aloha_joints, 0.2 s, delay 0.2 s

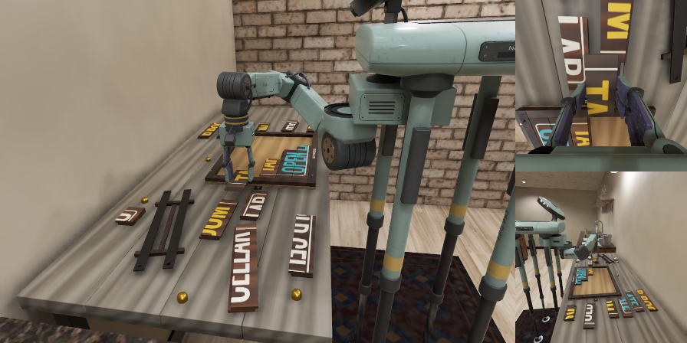R joints 66 103 -62 136 -61 98 -14, 517 30 79, 1 1 -100, 100 -2 1, 48. Torso joints 587. Base. Camera 301 844 479, 18 -89 -42, -98 -18 -4
[1.158, 1.802, -1.091, 2.369, -1.066, 1.712, -0.248, 0.40, 0.587, 0.000, 0.000, 0.000]

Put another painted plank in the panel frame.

[1.547, 1.795, -1.104, 2.363, -1.080, 1.720, -0.652, 0.32, 0.587, 0.000, 0.000, 0.000]
